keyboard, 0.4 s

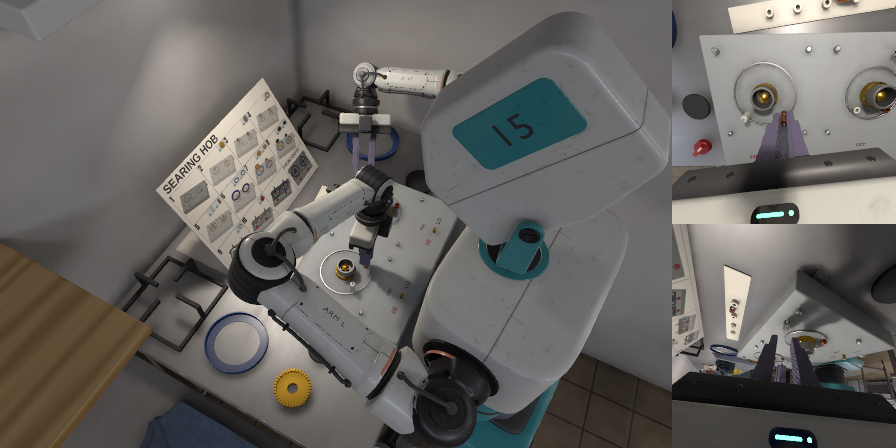R 62 932 809, -4 71 -70, 100 0 -6, 24. L 63 935 574, 0 100 0, 35 0 94, 11. Base. Camera 1032, -1 81 58, 100 1 0

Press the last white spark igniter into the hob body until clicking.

R> f5 L> f2 x11
